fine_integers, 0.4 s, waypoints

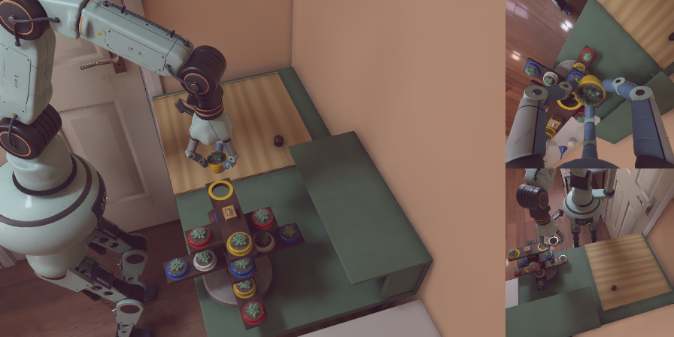R 437 -163 315, 0 1 -100, 96 28 1, 40, tips 0 -28 146, 25 15 146, -24 14 146. Base. Camera 473 -899 1130, 4 65 -76, 99 -11 -4
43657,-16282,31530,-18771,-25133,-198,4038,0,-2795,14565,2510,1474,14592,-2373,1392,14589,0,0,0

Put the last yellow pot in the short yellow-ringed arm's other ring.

43704,-22278,33045,-18811,-25153,-99,2579,0,-518,13489,-467,-169,12893,631,-394,12790,0,-1,0
